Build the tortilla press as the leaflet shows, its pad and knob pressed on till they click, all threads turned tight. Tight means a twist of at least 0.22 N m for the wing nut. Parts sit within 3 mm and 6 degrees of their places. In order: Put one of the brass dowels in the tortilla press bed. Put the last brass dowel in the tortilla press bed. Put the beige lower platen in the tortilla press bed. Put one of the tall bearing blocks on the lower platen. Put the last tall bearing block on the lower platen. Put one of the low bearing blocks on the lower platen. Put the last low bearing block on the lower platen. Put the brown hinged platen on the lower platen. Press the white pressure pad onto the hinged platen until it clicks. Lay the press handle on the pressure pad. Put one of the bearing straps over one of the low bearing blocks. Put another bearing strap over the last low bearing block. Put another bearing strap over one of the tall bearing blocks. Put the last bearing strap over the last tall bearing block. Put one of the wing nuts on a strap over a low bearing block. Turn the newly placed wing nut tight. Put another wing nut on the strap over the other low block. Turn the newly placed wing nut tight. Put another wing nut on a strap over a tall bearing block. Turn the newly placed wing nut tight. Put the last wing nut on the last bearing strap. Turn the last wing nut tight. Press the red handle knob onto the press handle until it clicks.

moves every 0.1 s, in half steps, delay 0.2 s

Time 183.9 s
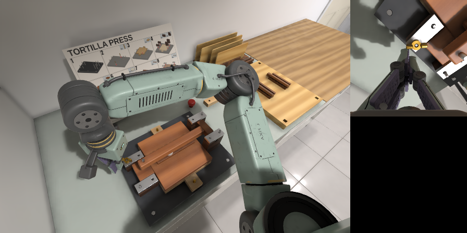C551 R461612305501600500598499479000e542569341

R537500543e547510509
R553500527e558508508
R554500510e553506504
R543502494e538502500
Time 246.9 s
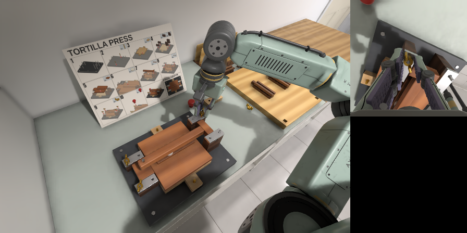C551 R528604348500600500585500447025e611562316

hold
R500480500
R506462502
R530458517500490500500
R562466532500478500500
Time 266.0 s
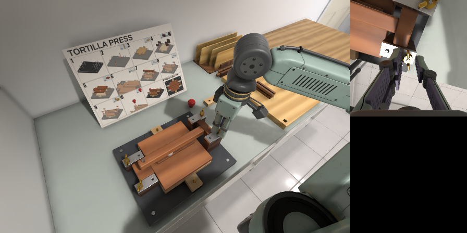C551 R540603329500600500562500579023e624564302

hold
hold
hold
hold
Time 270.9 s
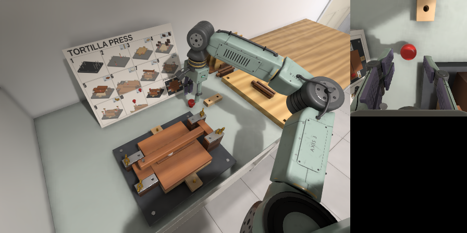C551 R523620383500600500555499416051e596575334

hold
hold
R501512498
R503524500
R503532500
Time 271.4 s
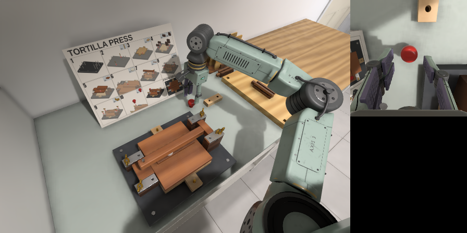C551 R523620383500600500555500416051e597576334

R501534498
R500526500
R500516500
R500508500500498500500
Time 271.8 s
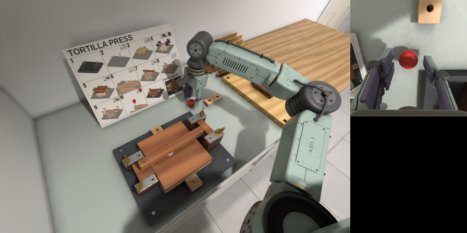C551 R523627382500600500555500416051e598579334

hold
hold
R500500500500500500460
R500500500500500500460e498492499
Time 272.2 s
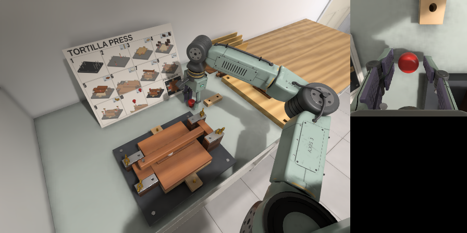C551 R523629382500600500555500417051e598580334

R500500500500500500460
R500498500500500500460
R500500500500500500462
hold
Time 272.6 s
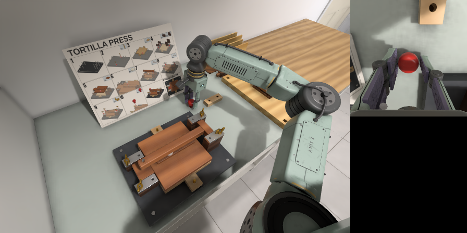C551 R523629382500600500555500417033e598579334

hold
hold
hold
hold
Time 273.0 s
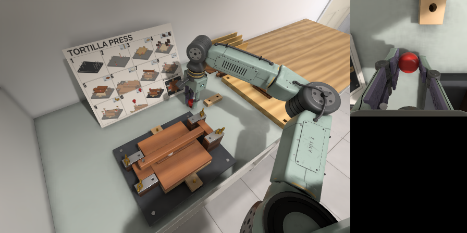C551 R523629382500600500555500417032e598579334

R500482500
R498460499500498500500
R497434495500494500500
R493414489500490500500e486458492
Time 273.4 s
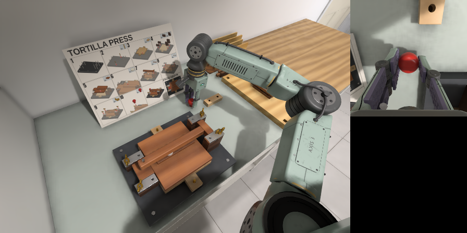C551 R523623382500600500556500417031e598577334

R488398477500484500500e483450489
R480390461500478500500e479448488
R471396443500476500500e478452490
R461410430498474499500e473456491
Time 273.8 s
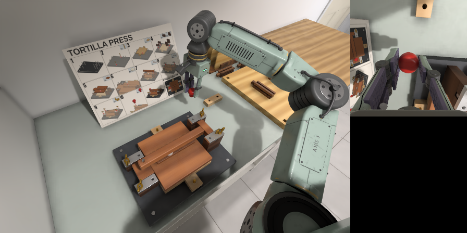C551 R520603377500600500565500424031e594568331

R454434417498472499500e474464494
R447454403498470499500e479472494
R446478398499472502500e480482499
R443492392499470502500e478488502
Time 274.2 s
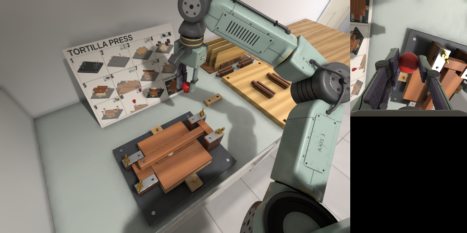C551 R511588359501600501579500439031e590559330

R442500394497470500500e469490506
R440502393497470500500e461486507
R441502391497472500500e454486509
R441502391499476502500e439506525
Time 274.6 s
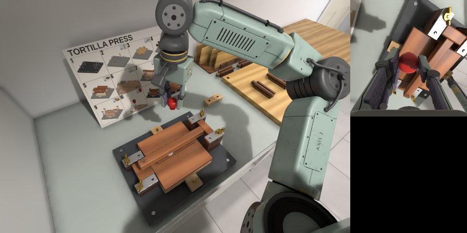C551 R498587336500600500591500459031e583556330

R443502395499478502500e430508526
R448504405497480500500e432498514
R457508422497486500500e436508515
R466514440499490502500e444518519
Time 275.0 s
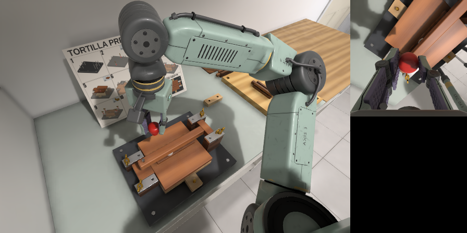C551 R487587313501600500597500475031e569555334

R479522462e466514514
R489524478500498500500
hold
R498506499
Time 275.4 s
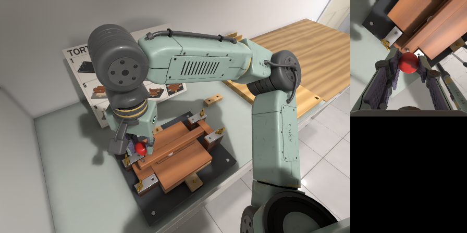C551 R482591304500600500598500480031e561558336

R499502502499500502500
hold
hold
R500506500
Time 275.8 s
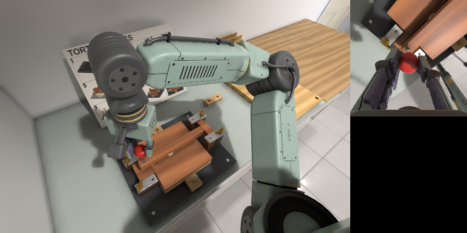C551 R481592304500600500598500480031e561558337

R499516502
R499524502
R500524500
R501520498
